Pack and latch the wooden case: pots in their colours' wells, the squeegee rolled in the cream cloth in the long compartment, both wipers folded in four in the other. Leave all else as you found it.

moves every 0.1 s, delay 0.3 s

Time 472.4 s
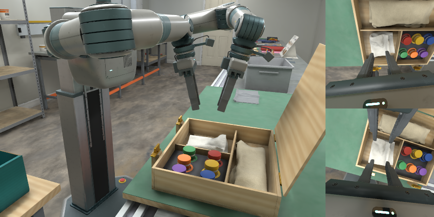C520 R531573449524597495479500402039e472507380 L551573445478597505479500402039e571497527

R501510498500500501492 L507495514
R503519496500500502493 L513493525
R504526495500500504491 L518491533
R504532493501501506500 L522490541
R505536493502501509493 L524489546e513493542
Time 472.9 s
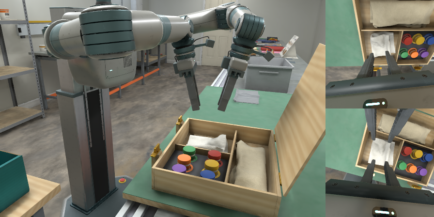C520 R532575449524597495479500402029e473509380 L552572447478597505479500402039e572497530

R504538493503502510500 L525489549
R503539493503502511494 L525490550
R502539494503502511500 L524491551
R502539494502502511497 L523493550
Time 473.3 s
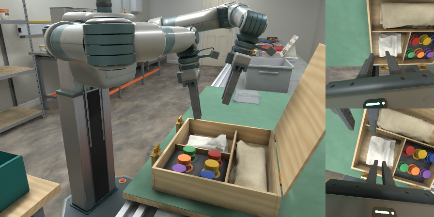C520 R533585447517599496478500402015e474515380 L559569460478597505479500402039e576495543

R502537495502501509500 L522493547
R501533497501501506500 L519495543
R500527498 L515496535e503500530
R500521499 L510497526e501498522
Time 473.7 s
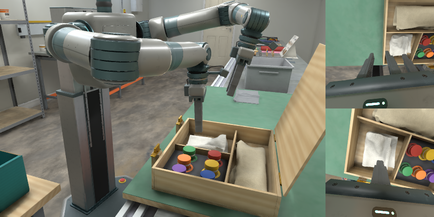C520 R534597445504600499476500403000e476523382 L567567475478597504479500402039e579494559

R500516499 L505497516e500498512
R499512500500500500500 L502498509
R499509500
R499507500
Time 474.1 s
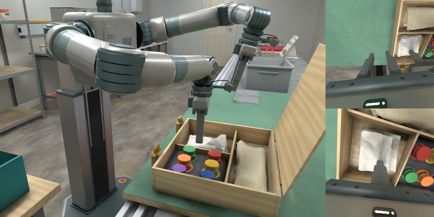C520 R535607444500600500476500403000e477528382 L572566486478597504479500402039e579494568

hold
hold
L499499500
R499500501
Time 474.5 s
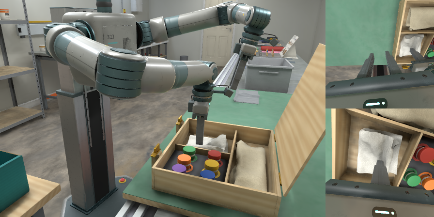C520 R535609444500600500476500403000e477529383 L572566487478597505479500402039e579494568

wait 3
R499500500
R499501500
R500501502
R500501505e504500503
R501500509e507498505
R502500512
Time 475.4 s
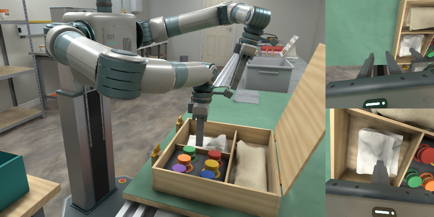C520 R535610444500600500476500403000e477530383 L572566487478597505479500402039e579494568

R503500514
R503500514
R502500511
hold
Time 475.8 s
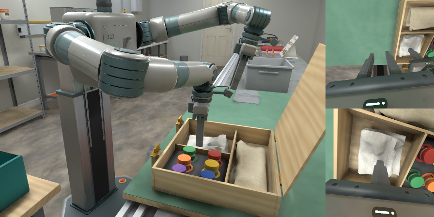C520 R535610447500600500476500403000e479529384 L572566487478597505479500402039e579494568

hold
hold
hold
R501500505
